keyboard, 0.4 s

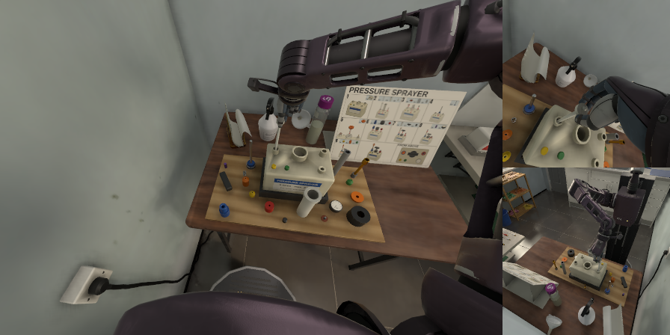R 86 314 399, -6 100 -2, 30 4 95, 15, tips 13 24 105, 20 53 106, 5 50 105, -8 36 47, -18 35 43. Base. Camera 605, 0 80 60, 100 0 0

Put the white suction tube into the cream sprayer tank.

> f68 w1 x15
